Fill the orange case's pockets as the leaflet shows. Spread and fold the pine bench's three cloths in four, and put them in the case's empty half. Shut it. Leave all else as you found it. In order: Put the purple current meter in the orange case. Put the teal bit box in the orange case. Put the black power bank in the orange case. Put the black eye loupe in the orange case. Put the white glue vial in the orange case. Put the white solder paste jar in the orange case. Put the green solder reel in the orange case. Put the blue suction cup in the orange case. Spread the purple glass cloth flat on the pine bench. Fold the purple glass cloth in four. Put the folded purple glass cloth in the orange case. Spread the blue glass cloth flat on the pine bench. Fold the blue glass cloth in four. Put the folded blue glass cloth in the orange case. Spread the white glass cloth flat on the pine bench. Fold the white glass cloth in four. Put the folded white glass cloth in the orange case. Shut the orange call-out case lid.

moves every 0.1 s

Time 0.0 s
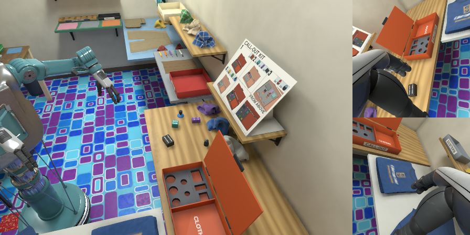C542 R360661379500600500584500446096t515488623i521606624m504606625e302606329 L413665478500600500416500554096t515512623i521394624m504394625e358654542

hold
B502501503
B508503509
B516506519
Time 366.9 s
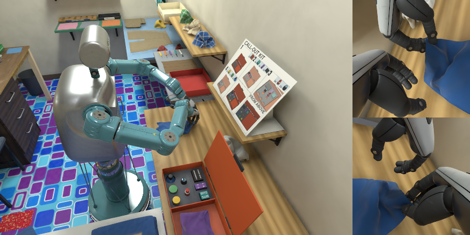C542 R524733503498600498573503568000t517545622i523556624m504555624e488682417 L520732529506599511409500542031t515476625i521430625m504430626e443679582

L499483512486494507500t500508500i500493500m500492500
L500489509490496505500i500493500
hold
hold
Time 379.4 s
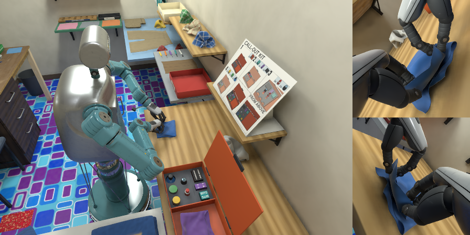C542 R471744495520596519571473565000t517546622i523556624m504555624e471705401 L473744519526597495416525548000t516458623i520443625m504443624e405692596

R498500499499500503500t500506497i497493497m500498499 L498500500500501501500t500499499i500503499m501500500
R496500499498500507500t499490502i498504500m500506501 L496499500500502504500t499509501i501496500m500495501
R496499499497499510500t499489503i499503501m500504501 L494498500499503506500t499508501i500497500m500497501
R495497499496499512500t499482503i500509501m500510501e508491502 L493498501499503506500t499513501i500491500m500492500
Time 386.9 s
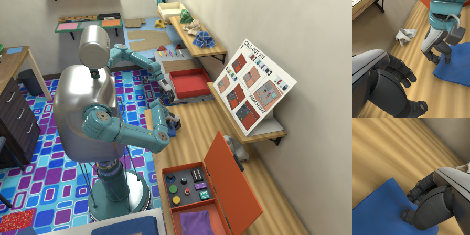C542 R494748508493600500600507507009t515537623i521560624m504562624e477698433 L483719545503599487421510560040t515480624i521426625m504426625e405664607

R499502499t501507498i500496499m500498499
Rt501511497i500493498m500497499
Rt502518493i499488495m501493498
R501502500t502518492i499488495m501494498
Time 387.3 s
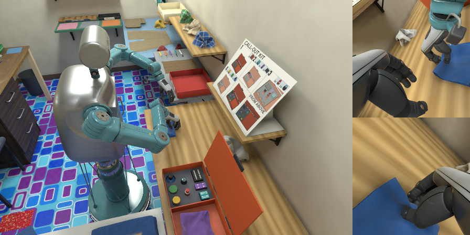C542 R493748508493600500600507507002t516541622i521557624m504560624e477698433 L483719545503599487421510560040t515480624i521426625m504426625e405664607

Rt502519492i499487495m500493498
R500503500i500486495
Rt502519491
Rt502520491i500485494m501493497
Rt502521491
R500502500i498485494
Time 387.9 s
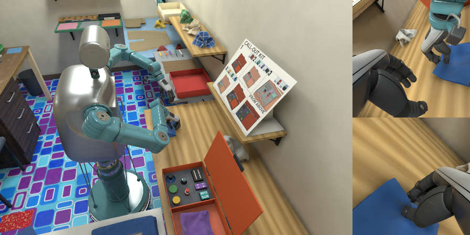C542 R493748508493600500600507507000t516542622i522557624m505559624e477698433 L483719545503599487421510560040t515480624i521426625m504426625e405664607

Rm500492497
Rt502521490i498484493
R501503499
Ri499483493
hold
R500500500
R500499499
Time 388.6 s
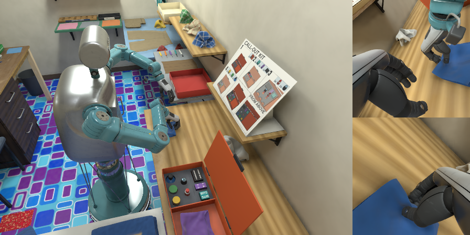C542 R493747509493600500600507507000t515542622i519557625m504557624e477698433 L484719545503599487421510560040t515480624i521426625m504426625e405664607

R500498499m500492497
R500494499t504522490
R499488499
R497481499i501482493
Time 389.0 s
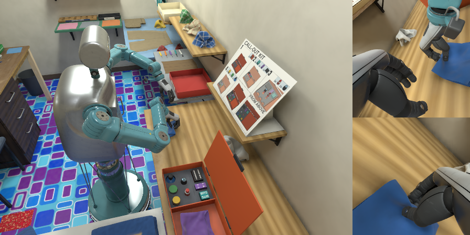C542 R493744508493600500600507507000t515543622i519557625m503556624e477697433 L484719545503599487421510560040t515480624i521426625m504426625e405664607

R496475498
R495470496t504523489
R495466495500499499500i499482492m501493497
R496464494500497498500e512482499
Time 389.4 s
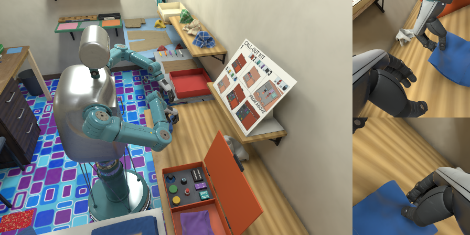C542 R491731506494600500600506508000t516542623i522557625m504556624e480694433 L484719545503599487421510560040t515480624i521426625m504426625e405664607

R497463494500496497500e518472498
R499464493500496497500e520465496
R501465491500496497500e519462494
R504466487500497497500e518460489
